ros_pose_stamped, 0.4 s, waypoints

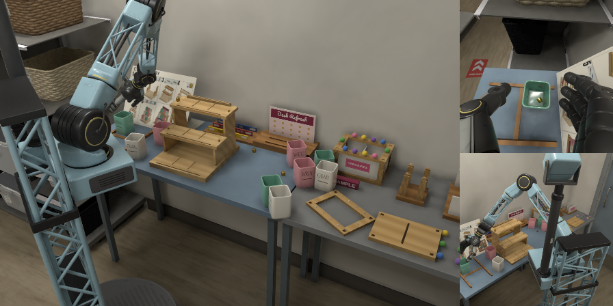R 379 666 162, -32 63 -71, 89 46 0, 99, tips 0 -62 176, 30 61 178, 0 60 178, -30 61 178. Base. Camera -137 -1249 1020, 43 74 -52, 85 -52 -3
pose: {position: {x: 0.3786, y: 0.6661, z: 0.1625}, orientation: {x: -0.478, y: -0.791, z: -0.199, w: 0.325}}
gripper: {position: 0.0992}
thumb: {thumb_x: 0.0000, thumb_y: -0.0624, thumb_z: 0.1759}
index: {index_x: 0.0303, index_y: 0.0612, index_z: 0.1783}
middle: {middle_x: 0.0000, middle_y: 0.0601, middle_z: 0.1785}
ring: {ring_x: -0.0303, ring_y: 0.0614, ring_z: 0.1782}
base: {forward: 0.0000, left: 0.0000, turn_left: 0.000}

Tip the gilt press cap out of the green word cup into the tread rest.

pose: {position: {x: 0.3796, y: 0.6633, z: 0.1526}, orientation: {x: -0.461, y: -0.761, z: -0.236, w: 0.392}}
gripper: {position: 0.1001}
thumb: {thumb_x: 0.0000, thumb_y: -0.0623, thumb_z: 0.1759}
index: {index_x: 0.0303, index_y: 0.0612, index_z: 0.1785}
middle: {middle_x: 0.0000, middle_y: 0.0599, middle_z: 0.1784}
ring: {ring_x: -0.0303, ring_y: 0.0612, ring_z: 0.1782}
